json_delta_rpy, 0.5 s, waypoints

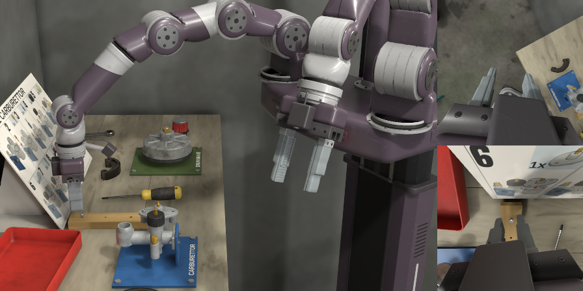R 584 -289 883, -1 0 -100, -36 -93 0, 25. L 442 323 1153, 39 14 -91, 34 -94 0, 49. Base. Camera 1028 1010 1583, -50 -77 -39, -84 54 0

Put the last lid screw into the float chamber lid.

{"right": {"position": {"x": -8.9, "y": 2.5, "z": -25.5}, "rotation": {"roll": 0.0, "pitch": 0.1, "yaw": 0.2}}, "left": {"position": {"x": -0.2, "y": 0.2, "z": 0.0}, "rotation": {"roll": -0.1, "pitch": 0.0, "yaw": 0.0}}, "base": {"forward": 0.0, "left": 0.1, "turn_left": 0.0}}
